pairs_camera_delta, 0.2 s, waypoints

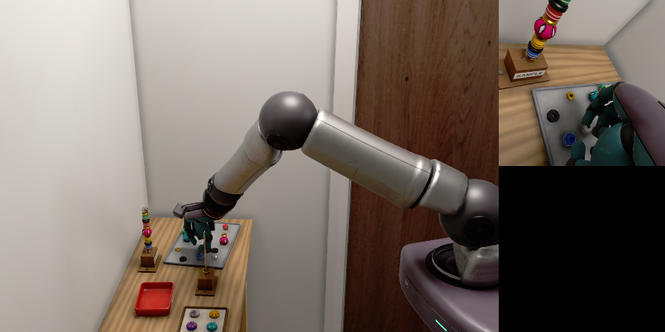R -123 201 1501, 2 91 41, -56 -33 76, 11, tips 18 28 106, 18 65 108, 6 43 74, -10 41 66, -22 39 59. Base. Camera 829, -2 -91 -41

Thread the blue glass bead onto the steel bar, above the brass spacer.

position x=-1 y=+23 z=+10 rotation rx=-0.1 ry=-0.2 rz=-0.2 grip=+1 thumb thumb_x=+0 thumb_y=+0 thumb_z=+0 index index_x=+0 index_y=+0 index_z=+0 middle middle_x=+0 middle_y=+0 middle_z=+0 ring ring_x=+0 ring_y=+0 ring_z=-1 little little_x=+0 little_y=-1 little_z=-1 | base forward=+0 left=+0 turn_left=+0.0
